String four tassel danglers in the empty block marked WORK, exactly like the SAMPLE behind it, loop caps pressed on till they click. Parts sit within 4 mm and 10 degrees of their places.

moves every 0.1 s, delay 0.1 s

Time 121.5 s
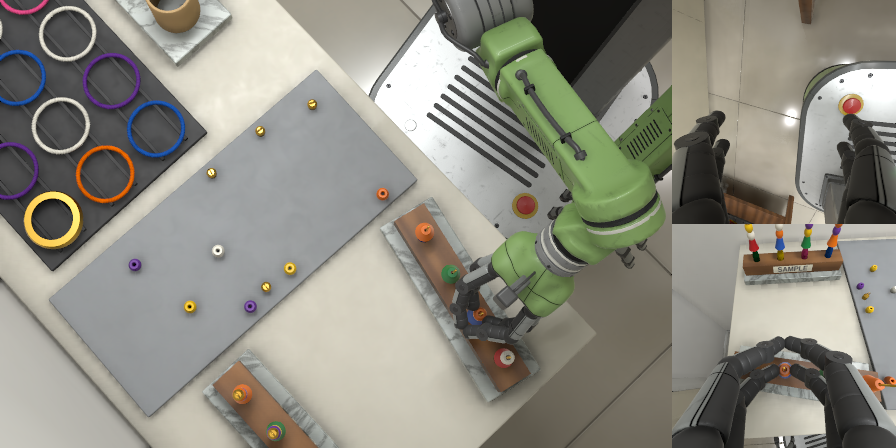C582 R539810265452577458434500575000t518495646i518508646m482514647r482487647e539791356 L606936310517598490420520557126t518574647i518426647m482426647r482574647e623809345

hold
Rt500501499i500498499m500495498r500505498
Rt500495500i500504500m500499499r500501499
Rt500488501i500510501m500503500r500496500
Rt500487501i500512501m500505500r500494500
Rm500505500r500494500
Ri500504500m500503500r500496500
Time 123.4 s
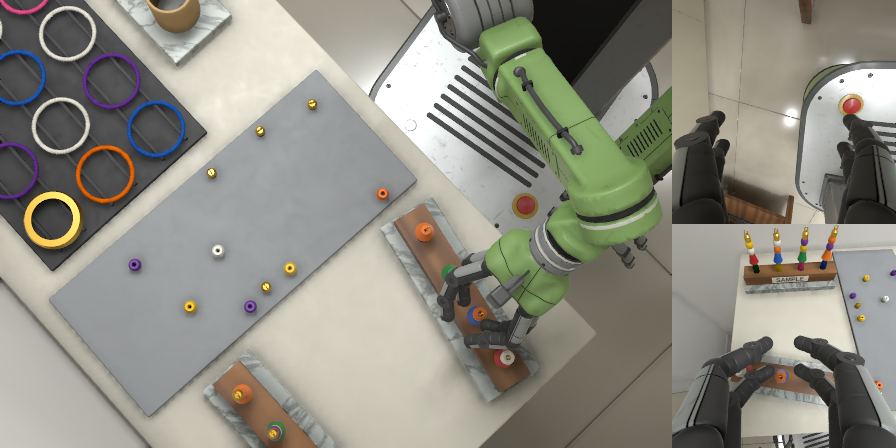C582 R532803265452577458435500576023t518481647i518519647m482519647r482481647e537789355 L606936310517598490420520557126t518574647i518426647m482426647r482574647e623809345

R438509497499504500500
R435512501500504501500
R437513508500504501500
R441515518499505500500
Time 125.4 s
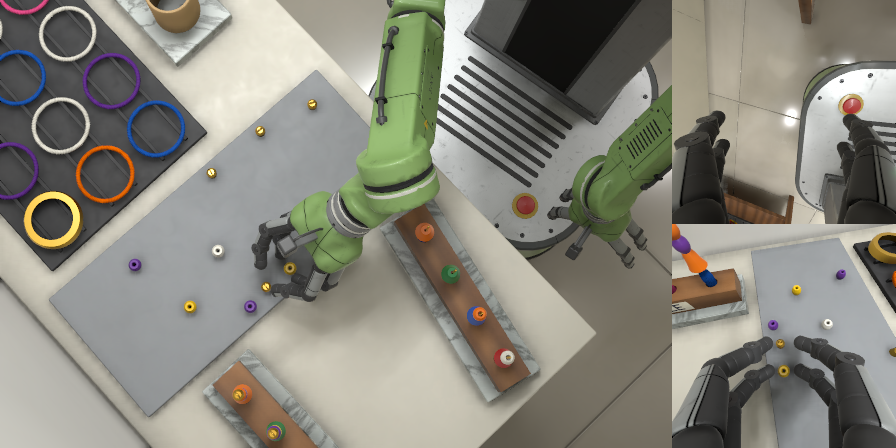C582 R481829281446577466447500585023t518481647i518519647m482519647r482481647e524802376 L606936310518598490420520557126t518574647i518426647m482426647r482574647e623809345

R500505501
hold
hold
hold
hold
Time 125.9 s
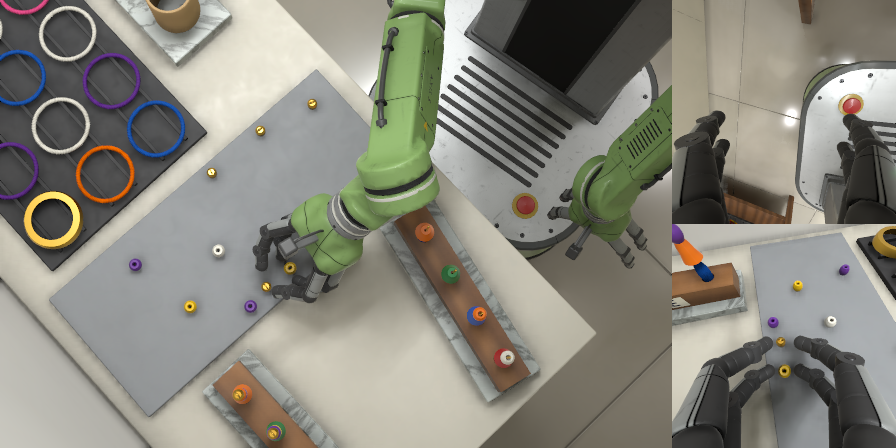C582 R481830281446577466447500585023t518481647i518519647m482519647r482481647e524802376 L606936310518598490420520557126t518574647i518426647m482426647r482574647e623809345

hold
Rt500505500i500495500m500496500r500505500
Rm500495500
Rt500505500i500495500r500505500
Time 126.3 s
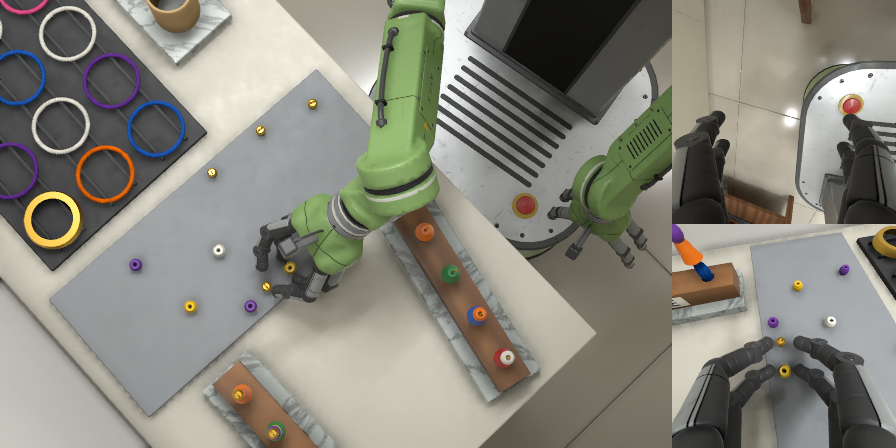C582 R481830281446577466447500585016t518484647i518516647m482517647r482484647e524802376 L606936310518598490420520557126t518574647i518426647m482426647r482574647e623809345

R500501500t500505500i500494500m500495500r500505500
Rt500505500i500495500m500495500r500505500
Rt500505500i500494500m500499500r500501500
Rt500505500i500494500
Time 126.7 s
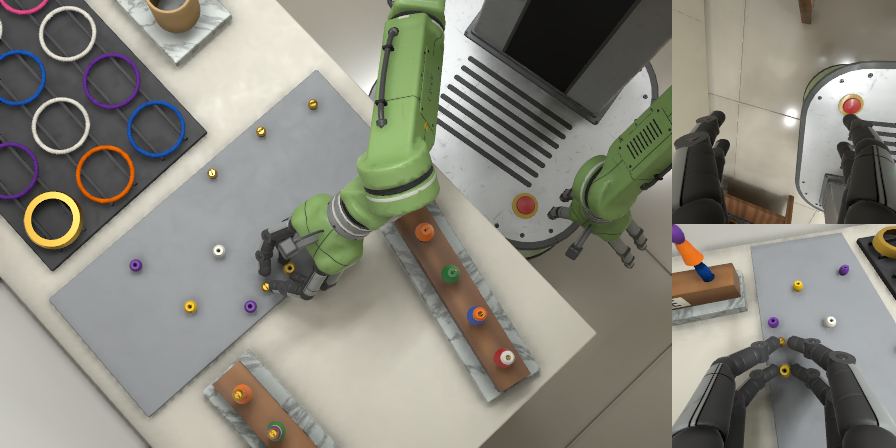C582 R481830281446577466447501585005t518490647i518510647m482515647r482486647e524802376 L606936310518598490420520557126t518574647i518426647m482426647r482574647e623809345

Rt500505500i500494500m500500499r500500499
Rt500501499i500498499m500496499r500504499
Rt500503498i500494497m500491497r500509497
R500500501t500504497i500493496m500490497r500511497
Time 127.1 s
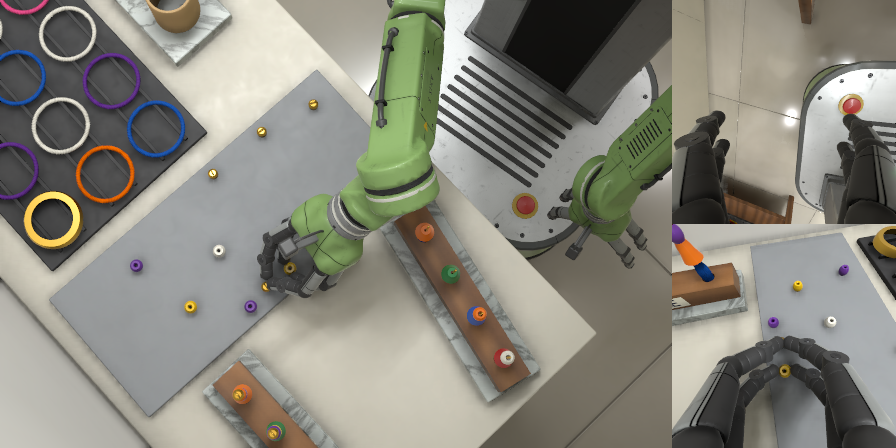C582 R481830281446577466447501585000t518493646i518506646m482514647r482487647e524802376 L606936310518598490420520557126t518574647i518426647m482426647r482574647e623809345

R500498501
R500495500t500502499i500497498m500494498r500506498
R500491500
R502484501
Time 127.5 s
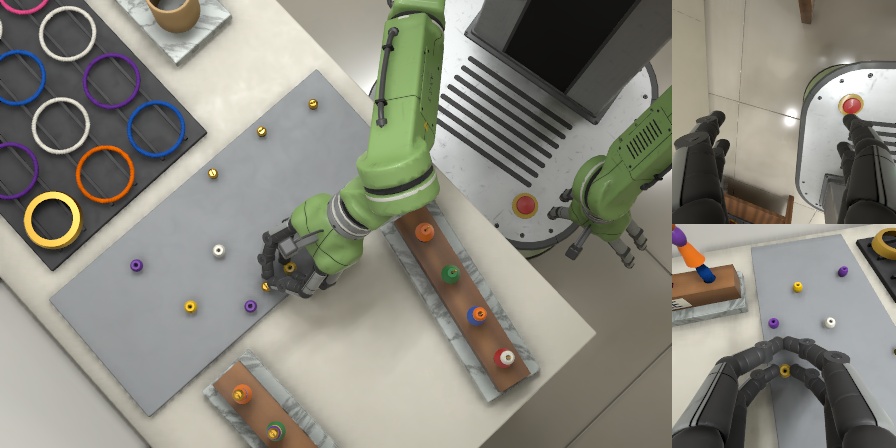C582 R481828281446577466447501585000t518493646i518506646m482514647r482487647e524801375 L606936310518598490420520557126t518574647i518426647m482426647r482574647e623809345

R508472501i500497499
R518463500500499500500
R531462500500497500500
R542466500500496500500
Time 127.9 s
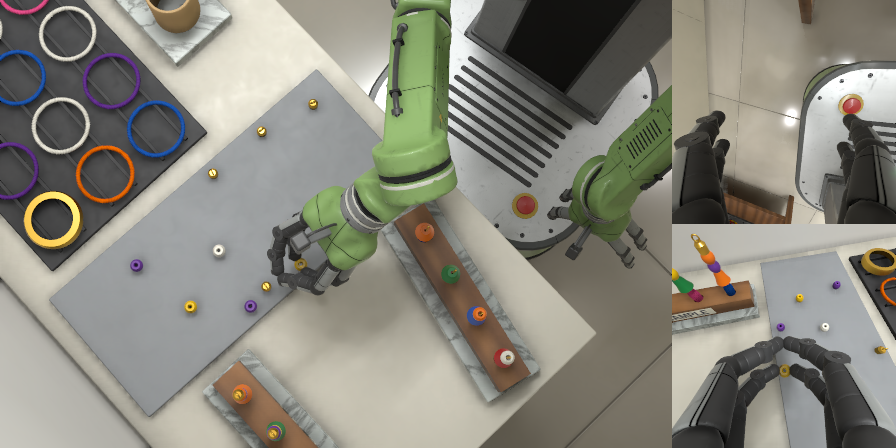C582 R489814281447577464445501584000t518493646i518506646m482514647r482487647e525798373 L606936310518598490420520557126t518574647i518426647m482426647r482574647e623809345

R549472500501496500500
R553476500501496500500
R554481500500495500500
R553484501500495500500
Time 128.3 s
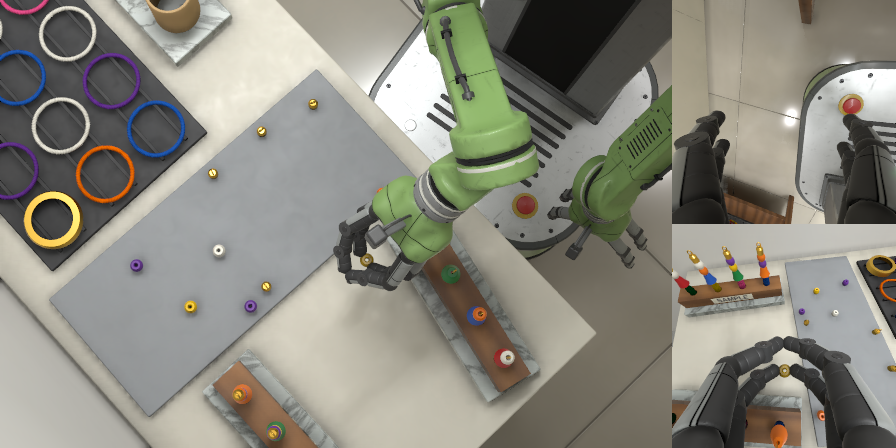C582 R511804281449576461440500580000t518493646i518506646m482514647r482487647e529793371 L606936310518598490420520557126t518574647i518426647m482426647r482574647e623809345

R549487501500496500500
R542490500500496499500
R532495500500497499500
R523499500500498500500
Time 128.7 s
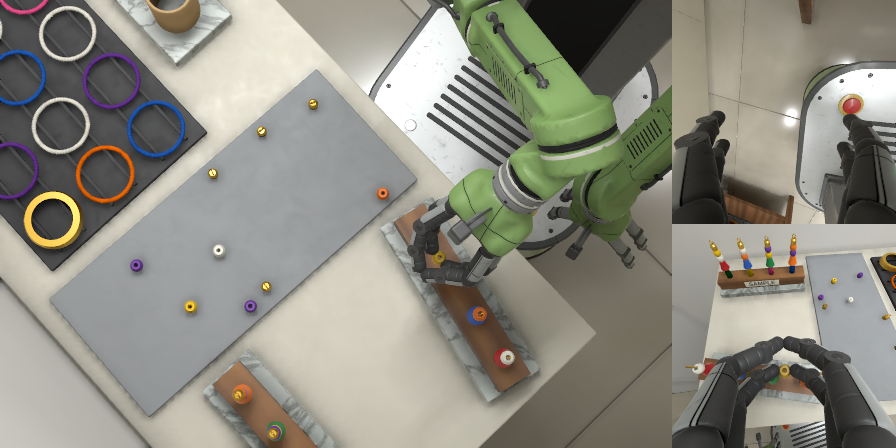C582 R529799281451576458435500576000t518493646i518506646m482514647r482487647e533790368 L606936310517598490420520557126t518574647i518426647m482426647r482574647e623809345

R515501500500498500500
R508502501
R503503501
hold
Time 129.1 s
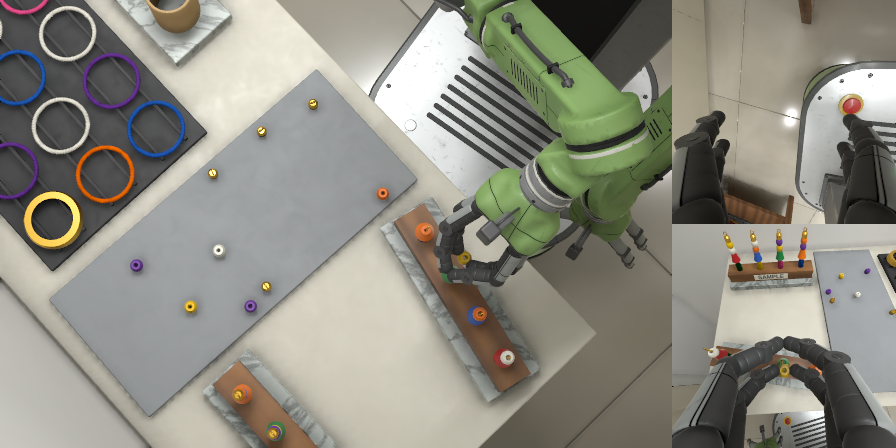C582 R534800281451576457434500575000t518493646i518506646m482514647r482487647e534790368 L606936310517598490420520557126t518574647i518426647m482426647r482574647e623809345

hold
R500500501
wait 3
R497500497
R494500493
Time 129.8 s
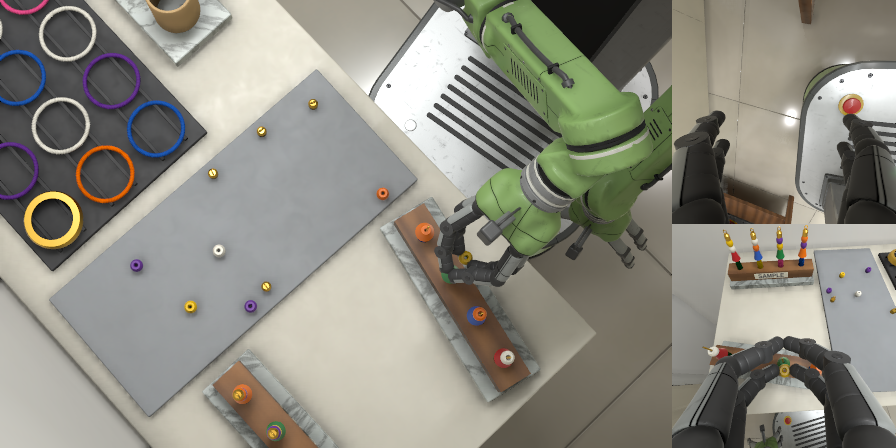C582 R534800281452576457434500575000t518493646i518506646m482514647r482487647e534790367 L606936310517598490420520557126t518574647i518426647m482426647r482574647e623809345

R494500493
R495500495
R497501497
R499502499
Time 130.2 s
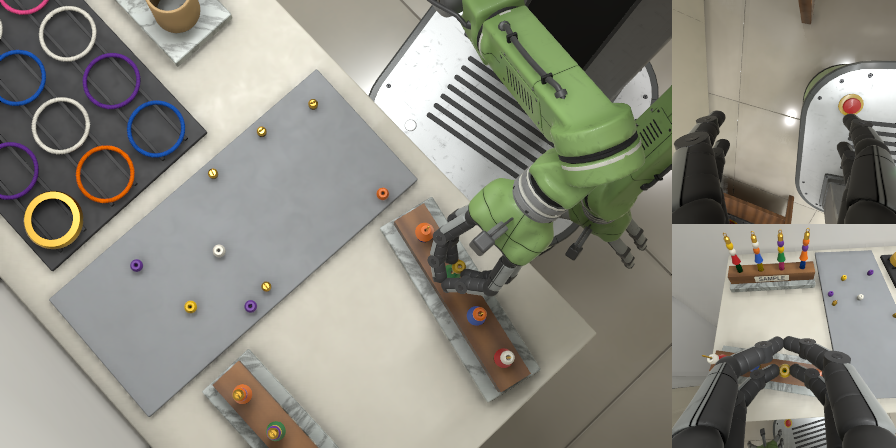C582 R531801278452577458434500575000t518493646i518506646m482514647r482487647e534790366 L606936310517598490420520557126t518574647i518426647m482426647r482574647e623809345

R500504501
R500507501
R500513501
R500516501
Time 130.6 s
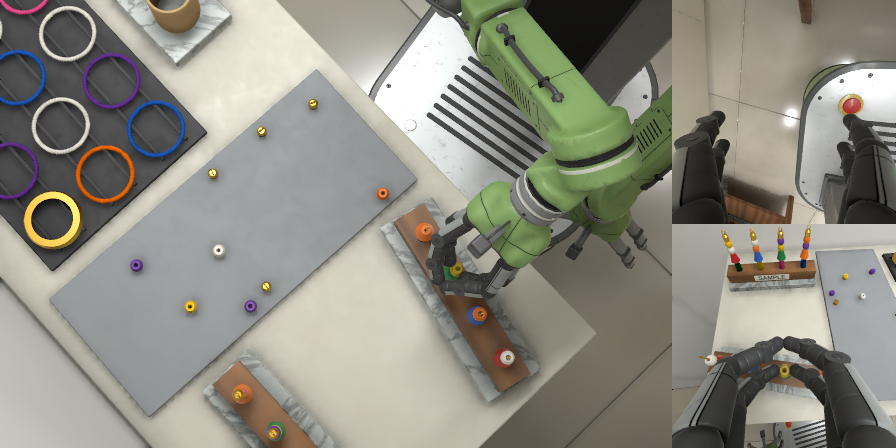C582 R531803278452576457434500575000t518493646i518506646m482514647r482487647e534792367 L606936310517598490420520557126t518574647i518426647m482426647r482574647e623809345

R500516501
R500513501
R499507500
hold
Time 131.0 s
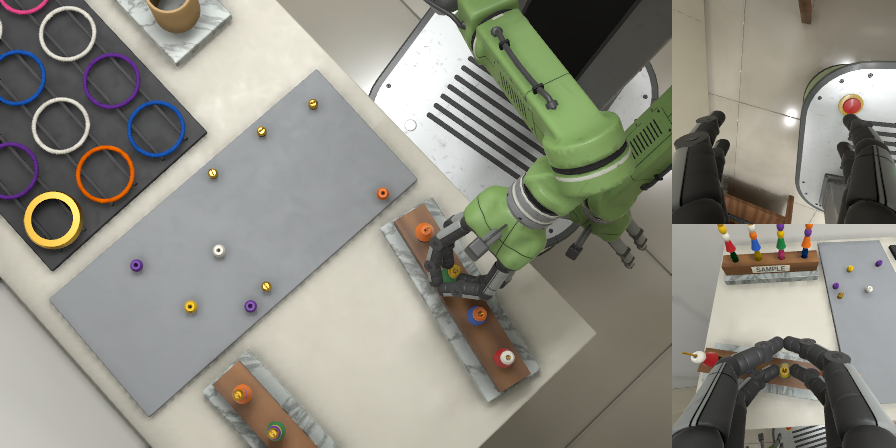C582 R532810278452576457434500575000t518493646i518506646m482514647r482487647e533794368 L606936310517598490420520557126t518574647i518426647m482426647r482574647e623809345

R500500501
hold
hold
hold
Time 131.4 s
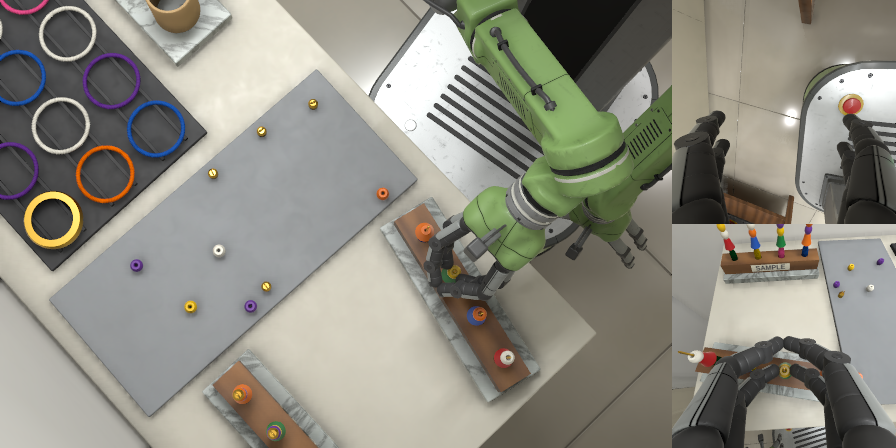C582 R532810278452576457434500575000t518493646i518506646m482514647r482487647e533794368 L606936310517598490420520557126t518574647i518426647m482426647r482574647e623809345

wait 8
Rt500501499m500494498
Rt500498500i500501499m500497499r500503498
Rt500492500i500508500m500502499r500497499
Rt500489501i500513501m500505500r500494500
Rt500490501m500505500r500494500
hold
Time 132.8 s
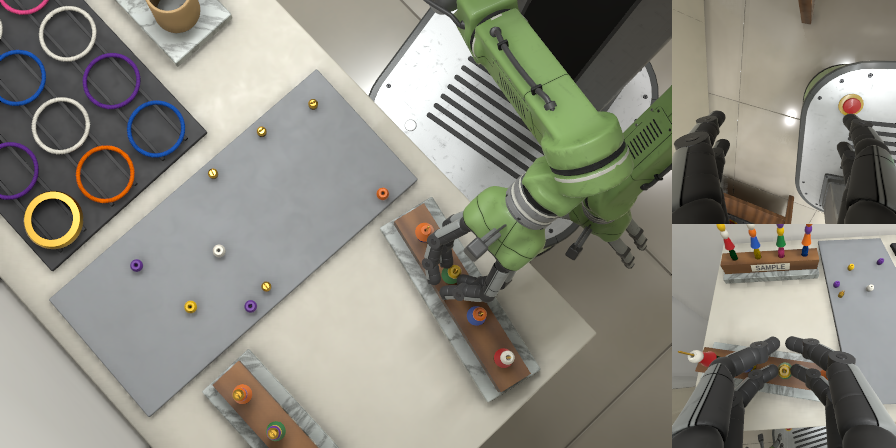C582 R531810278452576457434500575014t518484646i518514646m482516646r482483647e533794368 L606936310517598490420520557126t518574647i518426647m482426647r482574647e623809345

Rr500498500
hold
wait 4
R500497500
R500487500e502497495
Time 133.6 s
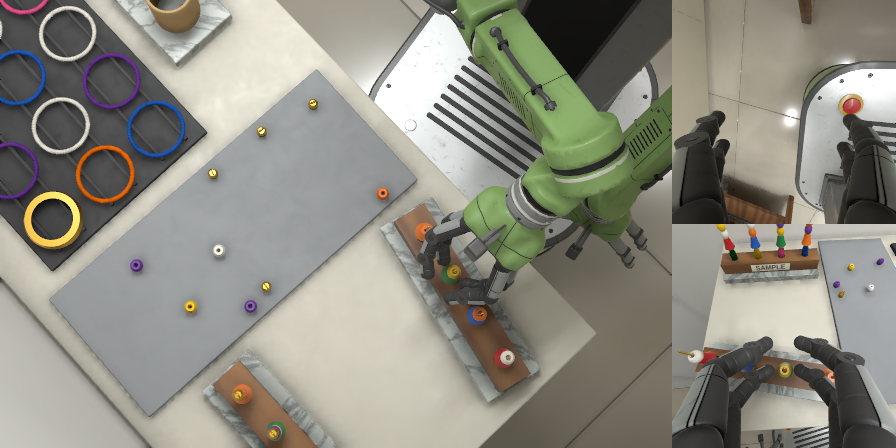C582 R531810278452576457434500575023t518481647i518519647m482519647r482480647e533794368 L606936310517598490420520557126t518574647i518426647m482426647r482574647e623809345

R496479500e502495492
R483484499500502500500
R468493497500503500500
R453503494500505500500
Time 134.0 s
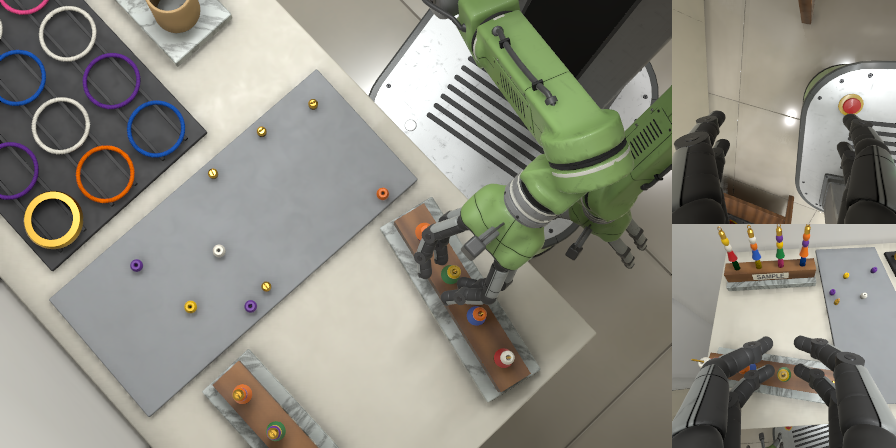C582 R527804277451577458435500576023t518481647i518519647m482519647r482480647e533793366 L606936310517598490420520557126t518574647i518426647m482426647r482574647e623809345

R443509493500506500500
R438513492500506500500
R438514492500506500500
R439515492500506501500
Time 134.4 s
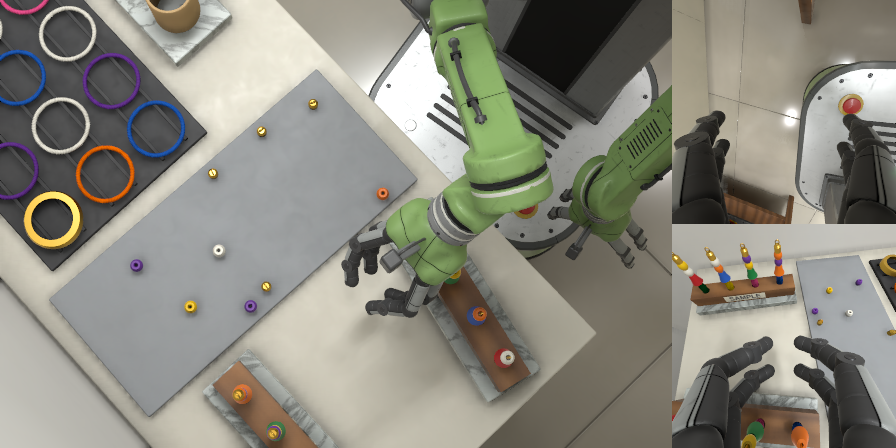C582 R502808273448577463442500581023t518481647i518519647m482519647r482480647e527795364 L606936310518598490420520557126t518574647i518426647m482426647r482574647e623809345

R441515492499505501500
R444516493499505500500
R450517494499505500500
R463518496499504501500
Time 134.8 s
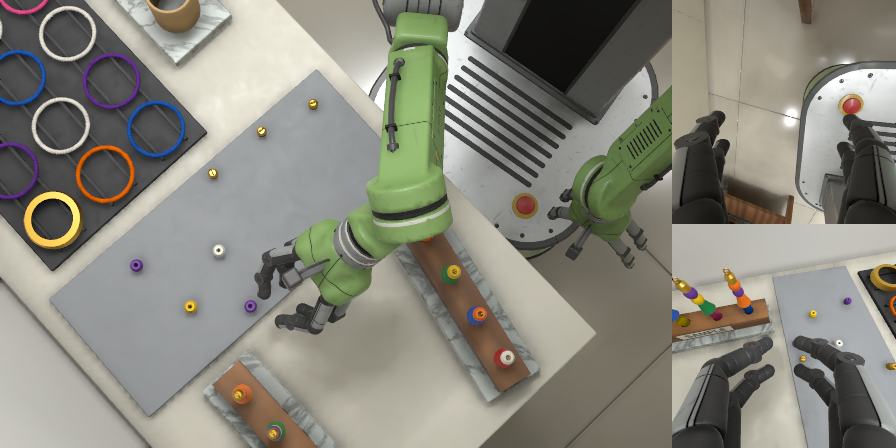C582 R477815270446577467449500586023t518481647i518519647m482519647r482480647e521797360 L606936310518598490420520557126t518574647i518426647m482426647r482574647e623809345

R476518498500502501500
R488515499
R497511500
R501507501
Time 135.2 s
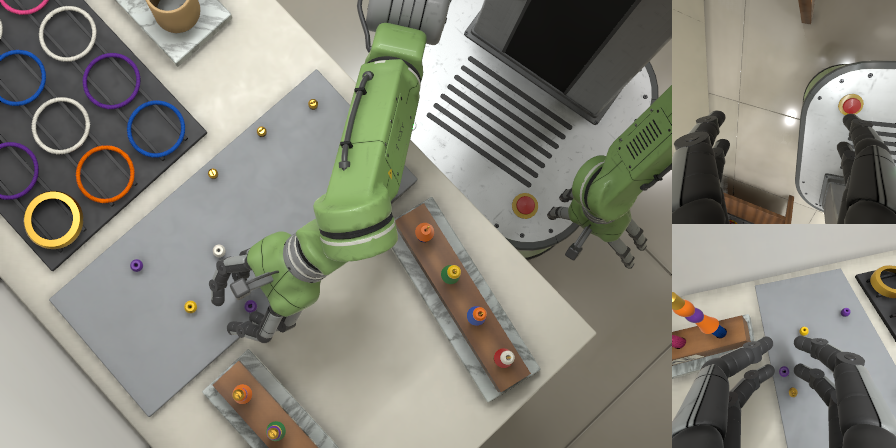C582 R468822269444577469451500587023t518481647i518519647m482519647r482480647e520798360 L606936310518598490420520557126t518574647i518426647m482426647r482574647e623809345

R501504501
hold
hold
R500501501
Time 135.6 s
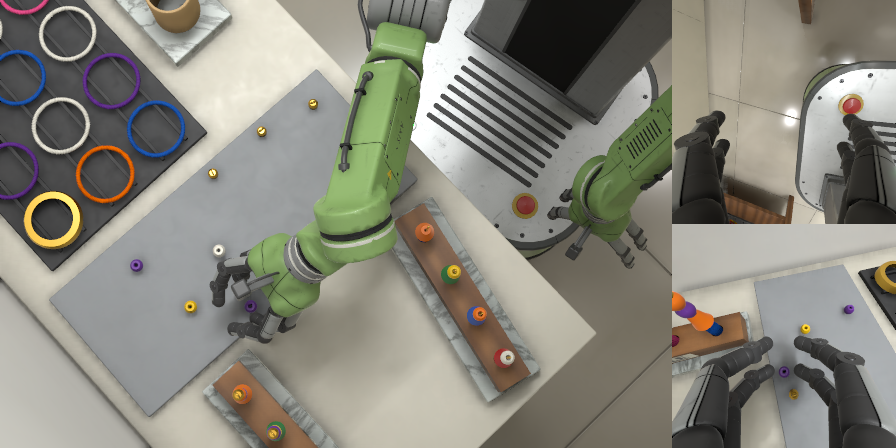C582 R468824269444577469451500587023t518481647i518519647m482519647r482480647e520799360 L606936310518598490420520557126t518574647i518426647m482426647r482574647e623809345

R501508501
R501516501
R501515501
R501510500
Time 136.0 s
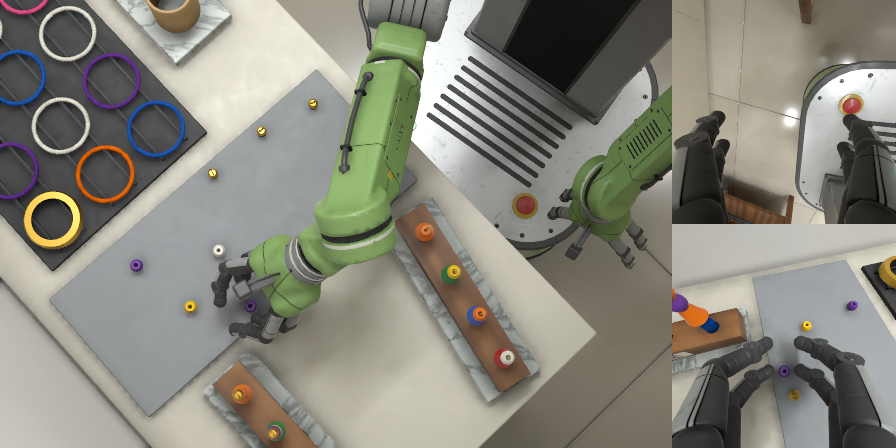C582 R468828269444577469451500587023t518481647i518519647m482519647r482480647e520800361 L606936310518598490420520557126t518574647i518426647m482426647r482574647e623809345

hold
hold
R500500501
hold
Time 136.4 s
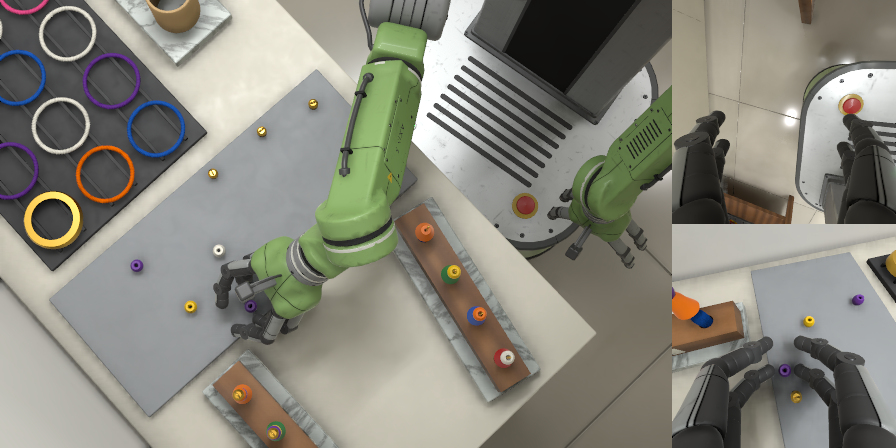C582 R468830269444577469451500587023t518481647i518519647m482519647r482481647e520800361 L606936310518598490420520557126t518574647i518426647m482426647r482574647e623809345

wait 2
Rt500503500i500497500m500497500r500503500
Rt500505500i500495500m500495500r500505500
Rt500505500i500495500
Rt500505500i500494500m500495500r500505500
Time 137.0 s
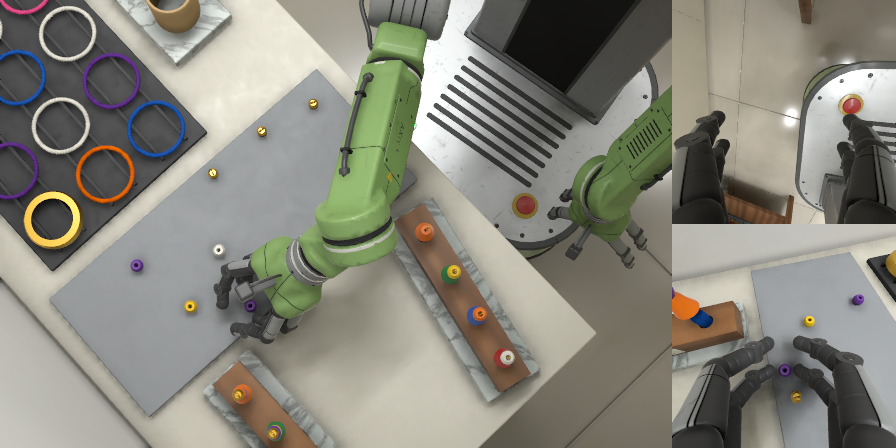C582 R468830269444577469451500587016t518484647i518516647m482516647r482483647e520800361 L606936310518598490420520557126t518574647i518426647m482426647r482574647e623809345

Rt500505500i500494500m500495500r500505500
Rt500505500i500494500m500495500r500505500
Rt500505500i500494500m500500499r500500499
Rt500505500i500494500
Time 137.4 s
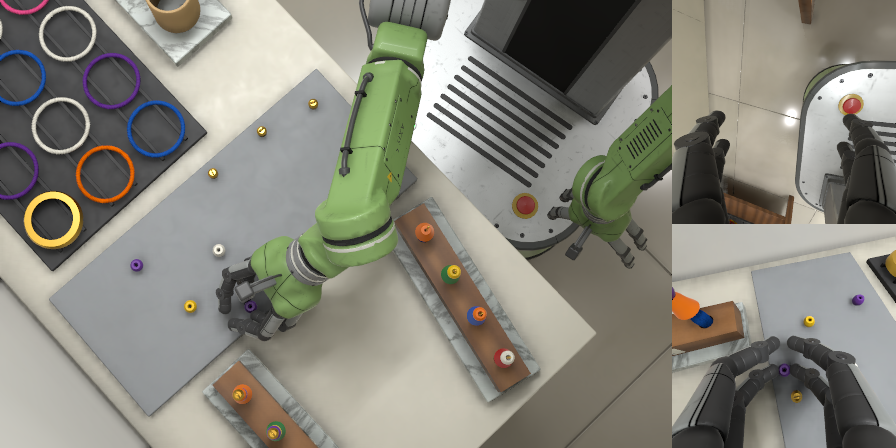C582 R468830269444577469451500587004t518490647i518510647m482514647r482486647e520800361 L606936310518598490420520557126t518574647i518426647m482426647r482574647e623809345

Rt500505500i500495500
Rt500502499i500496498m500493499r500506499
Rt500504497i500492495m500489497r500511497
R500498501t500501498i500496497m500493499r500507499
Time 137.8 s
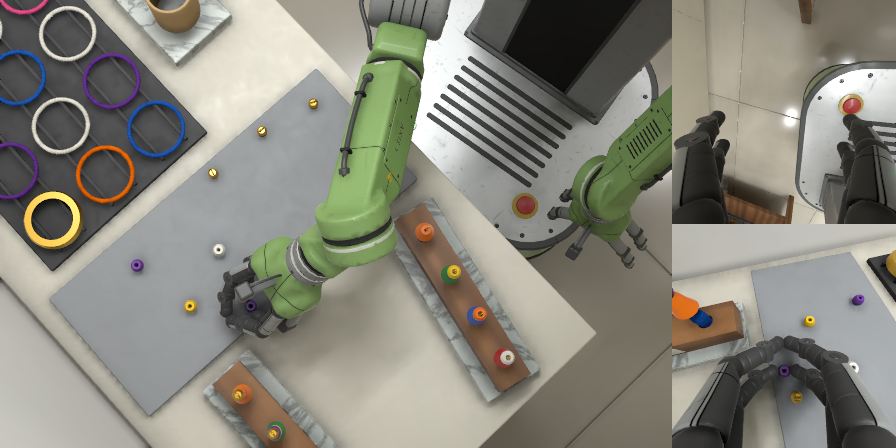C582 R468830269444577469451500587000t518493647i518506647m482514646r482486646e520800361 L606936310518598490420520557126t518574647i518426647m482426647r482574647e623809345

R500496501m500494498
R501492501t500502499r500506498
R505487502
R518479508500498500500
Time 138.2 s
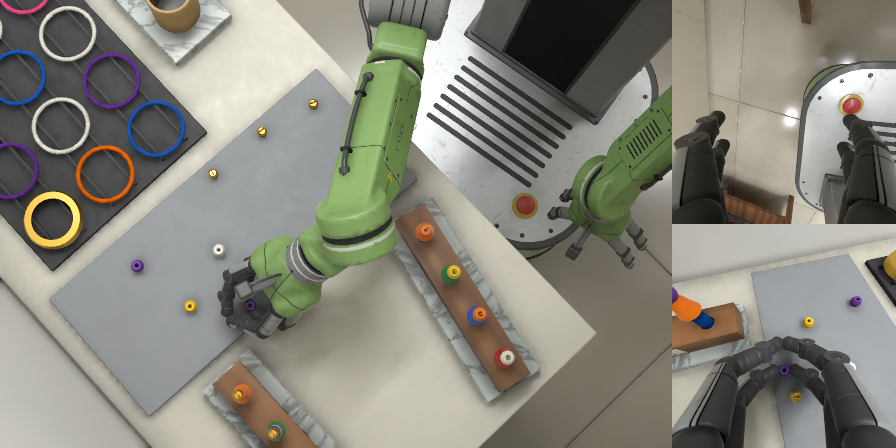C582 R469828269444577469451500587000t518493646i518506646m482513647r482487647e520800361 L606936310518598490420520557126t518574647i518426647m482426647r482574647e623809345

R531472514500497500500
R541470519500496500500
R547469521500495500500
R550470522500495500500
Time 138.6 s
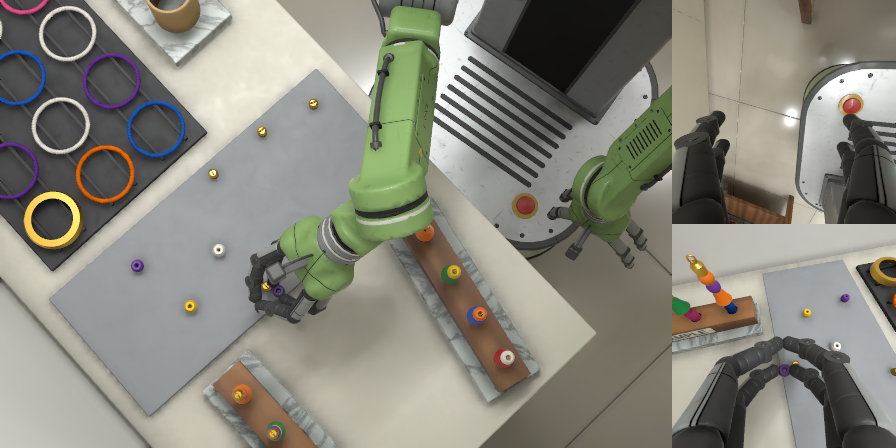C582 R483816275446577465446500584000t518493646i518506646m482513647r482487647e524798368 L606936310518598490420520557126t518574647i518426647m482426647r482574647e623809345

R551471522500495500500
R552471523501495500500
R551473522501495499500
R549477521501495499500
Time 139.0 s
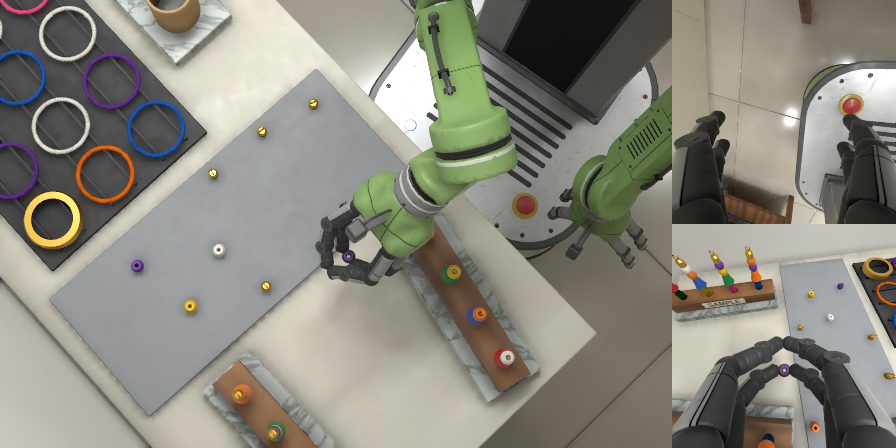C582 R505804285448576461440500580000t518493646i518506646m482513647r482487647e528794375 L606936310518598490420520557126t518574647i518426647m482426647r482574647e623809345

R544482520500496500500
R536491516500496500500
R528499512
R517505508501498499500
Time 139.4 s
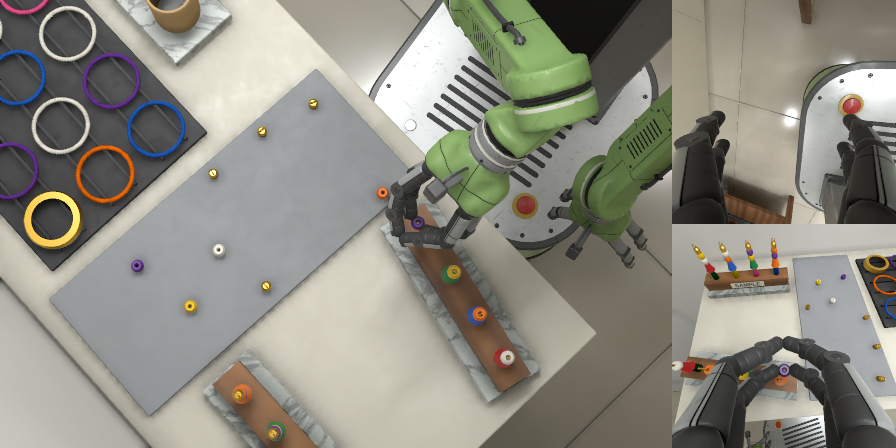C582 R523798292451576458435500576000t518493646i518506646m482513647r482487647e529791379 L606936310518598490420520557126t518574647i518426647m482426647r482574647e623809345

R508507503
R502507501
R501504501
R500502501
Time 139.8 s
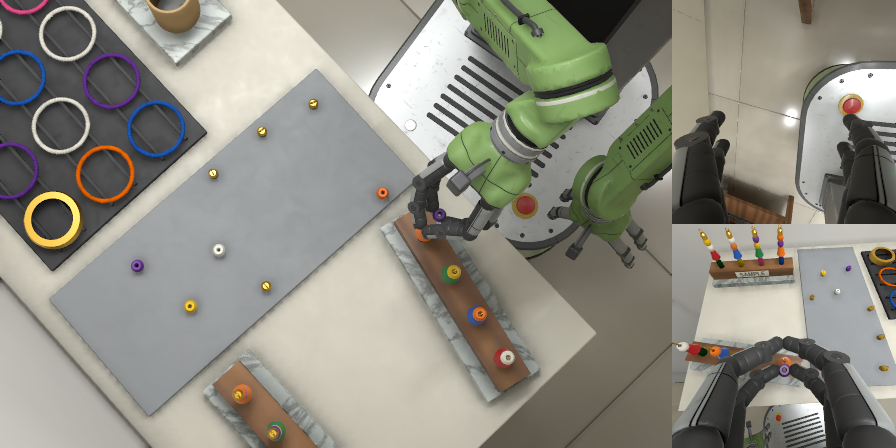C582 R526800293452577458434500575000t518493646i518506646m482513647r482487647e528792380 L606936310518598490420520557126t518574647i518426647m482426647r482574647e623809345

hold
hold
hold
hold
R497500497
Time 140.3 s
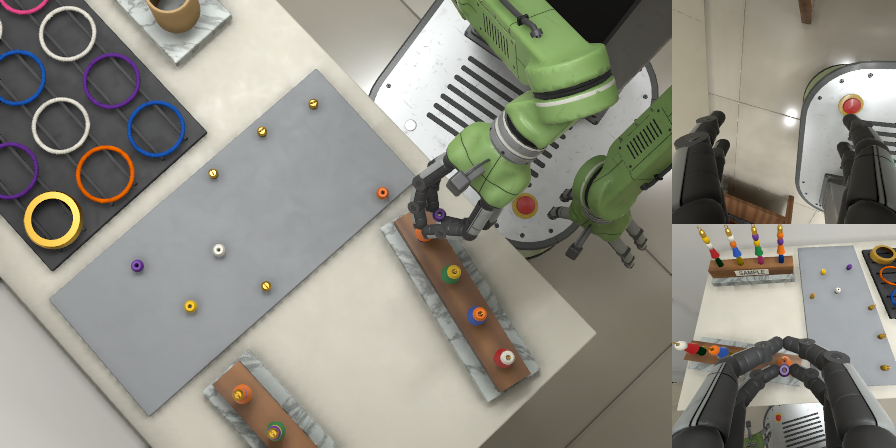C582 R526801294452577458434500575000t518493646i518506646m482513647r482487647e528792380 L606936310518598490420520557126t518574647i518426647m482426647r482574647e623809345

R493500494
R493499493
R495499495
R497501498
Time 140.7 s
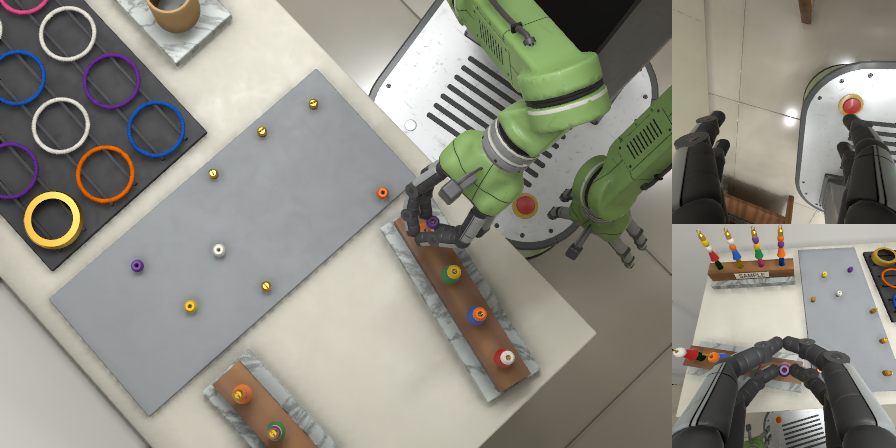C582 R524801291452577458434500575000t518493646i518506646m482513647r482487647e529792378 L606936310518598490420520557126t518574647i518426647m482426647r482574647e623809345

R498503499
R499504500
R500507501
R500512501
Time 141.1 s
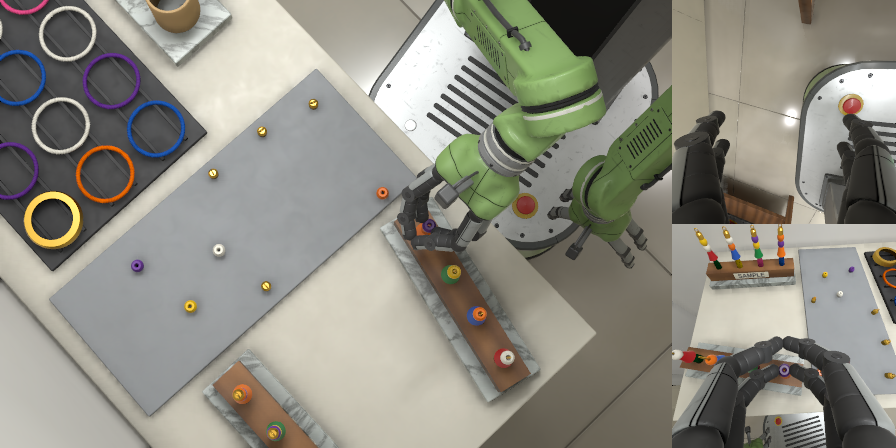C582 R523803291452577458434500575000t518493646i518506646m482513647r482487647e528794379 L606936310518598490420520557126t518574647i518426647m482426647r482574647e623809345

R500517500
R500516500
R500513501
R500508501
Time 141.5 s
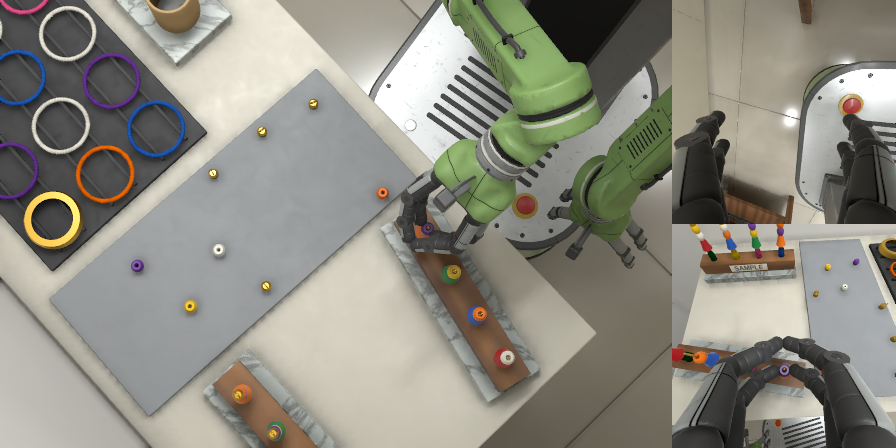C582 R523809291452577458434500575000t518493646i518506646m482513647r482487647e528796381 L606936310518598490420520557126t518574647i518426647m482426647r482574647e623809345

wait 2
Rt500502499
Rt500499499i500501499m500497498r500503498
Rt500493500i500508500m500502499r500498499
Rt500489501i500513501m500505500r500495500
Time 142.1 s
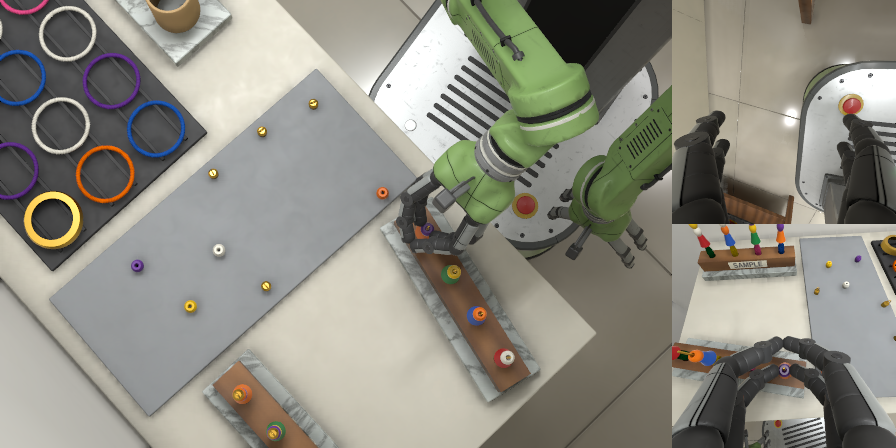C582 R523810291452577458434500575001t518491645i518507645m482514646r482486646e528797381 L606936310518598490420520557126t518574647i518426647m482426647r482574647e623809345

Rt500490501m500506500r500494500
hold
Rm500502500r500498500
hold
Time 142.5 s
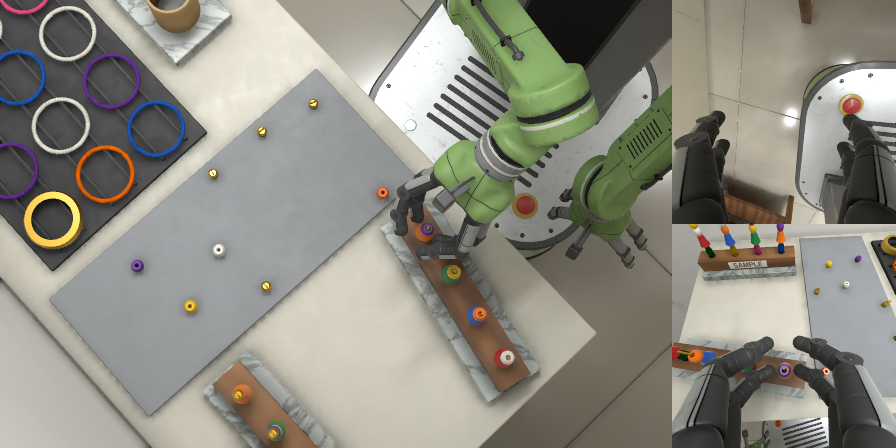C582 R523810291452577458434500575022t518481646i518519647m482519647r482481646e528797381 L606936310518598490420520557126t518574647i518426647m482426647r482574647e623809345

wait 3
R500499500
R500497500
R500488501
R497480500
R486483496500501500500
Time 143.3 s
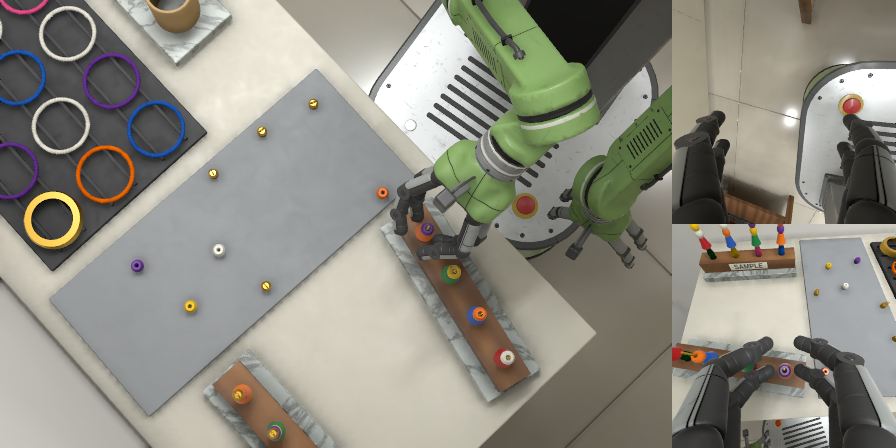C582 R523806291452577457434501575022t518481646i518519647m482519647r482481646e528795379 L606936310518598490420520557126t518574647i518426647m482426647r482574647e623809345

R471491492500502500500
R456500488500503500500
R446507485500504501500
R441510483500504501500
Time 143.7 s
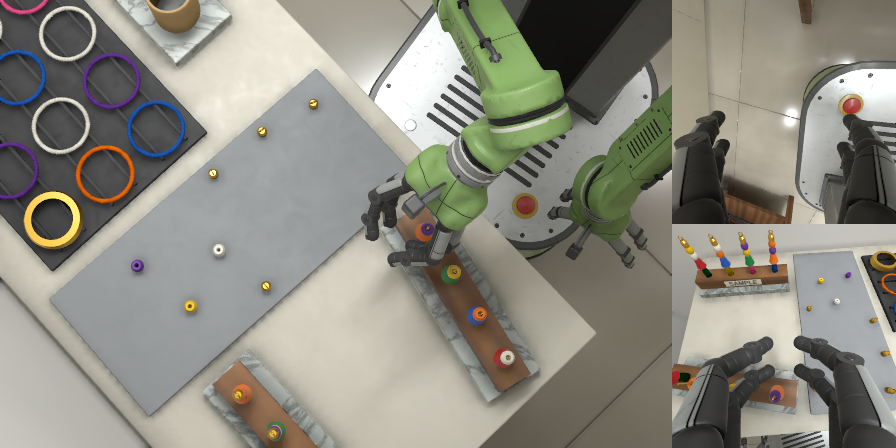C582 R509804286451577459437500577022t518481646i518519647m482519647r482481646e527796376 L606936310517598490420520557126t518574647i518426647m482426647r482574647e623809345

R440511483499504500500
R439512483499504500500
R439512484499503501500
R440513484500503501500
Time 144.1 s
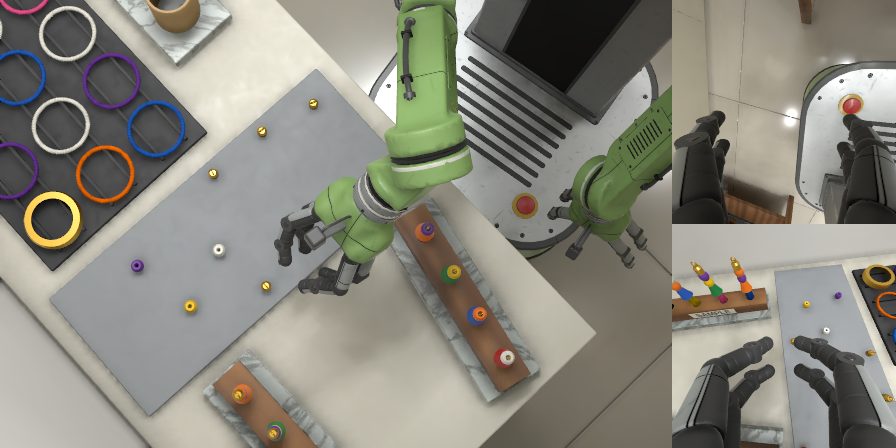C582 R483809279449577463441500581022t518481646i518519647m482519647r482481646e523797368 L606936310518598490420520557126t518574647i518426647m482426647r482574647e623809345

R441513484499504501500
R446514485499504500500
R452515486499503500500
R463516490499502501500
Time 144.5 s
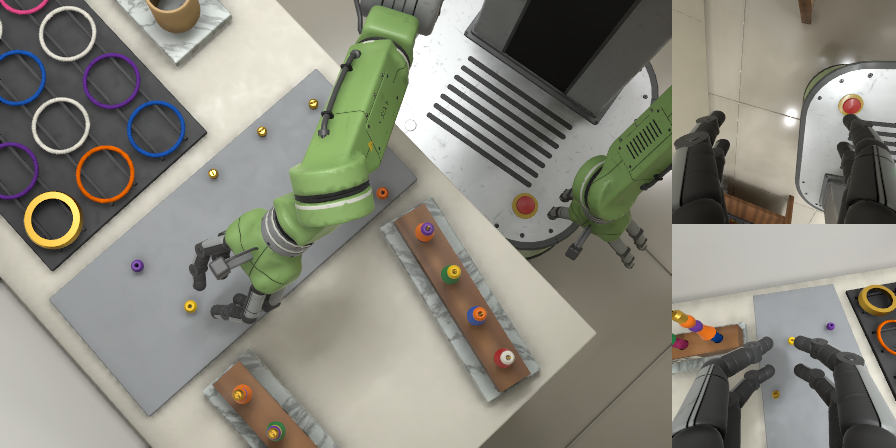C582 R458815272447577466446500584022t518481646i518519647m482519647r482481646e515797359 L606936310518598490420520557126t518574647i518426647m482426647r482574647e623809345

R475516494
R488514497
R497511499
R501508501
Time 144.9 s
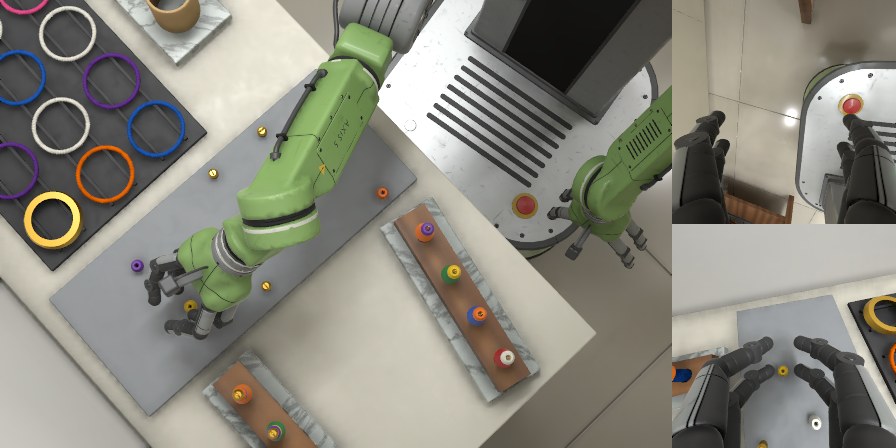C582 R449822269446577466447500585022t518481646i518519647m482519647r482481646e513797358 L606936310518598490420520557126t518574647i518426647m482426647r482574647e623809345

R501504501
hold
R501500501500501500500
hold
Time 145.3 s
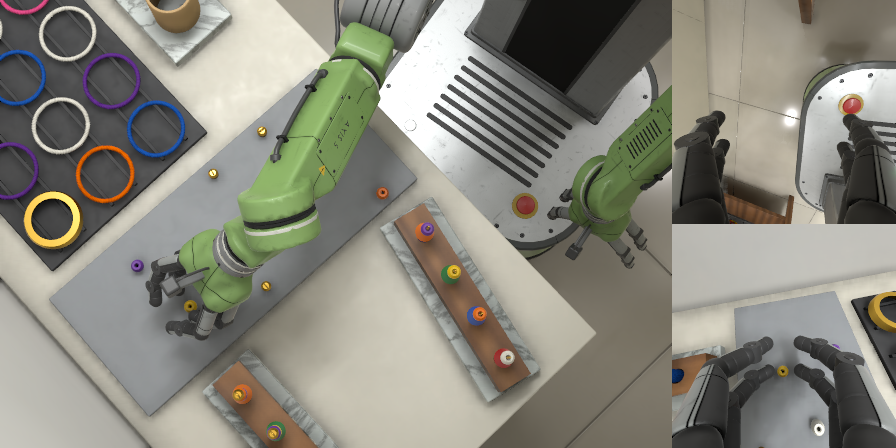C582 R449824269446577466447500585022t518481646i518519647m482519647r482481646e513798358 L606936310518598490420520557126t518574647i518426647m482426647r482574647e623809345

R500500500500500500500
hold
R501500501
R501507500
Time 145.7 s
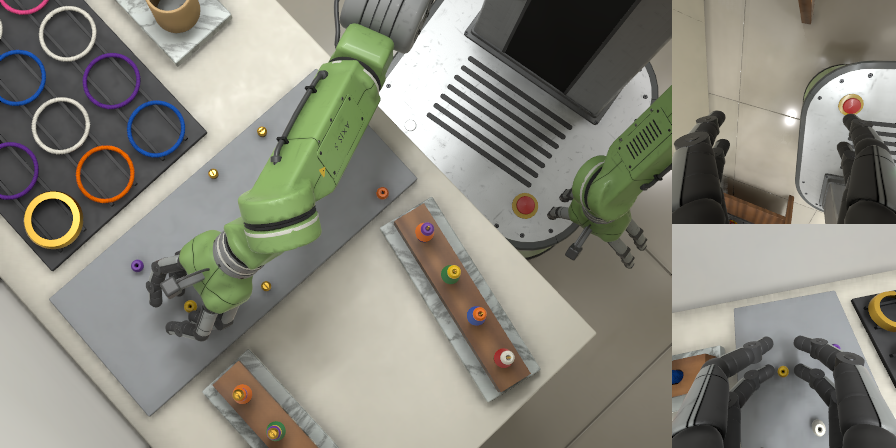C582 R449824269446577466447500585022t518481646i518519647m482519647r482481646e513798358 L606936310518598490420520557126t518574647i518426647m482426647r482574647e623809345

R501514499
R501514499
R501510500
hold
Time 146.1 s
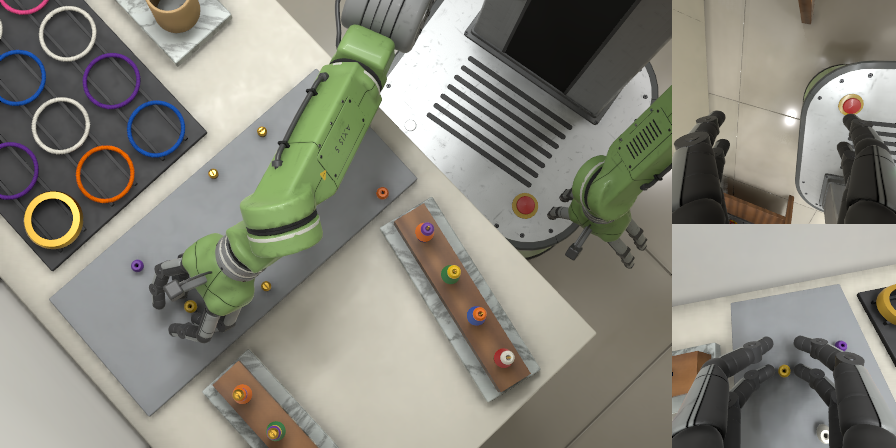C582 R449829268446577466447500585022t518481646i518519647m482519647r482481646e514799358 L606936310518598490420520557126t518574647i518426647m482426647r482574647e623809345

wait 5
R501499501
hold
hold
hold
